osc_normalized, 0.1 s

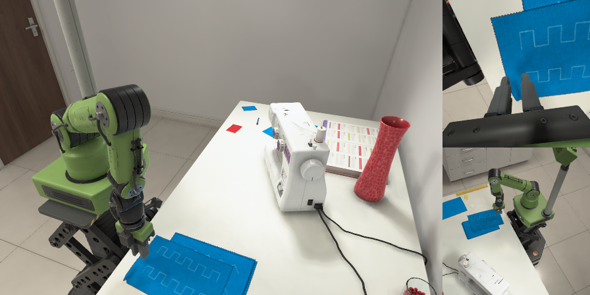R 242 -110 51, 1 -2 -100, 100 -8 1, 20. Camera 656 -521 788, -29 77 -56, 94 35 0

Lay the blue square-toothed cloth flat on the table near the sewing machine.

[-0.006, 0.068, 0.001, 0.153, -0.003, -0.007, 0.50]
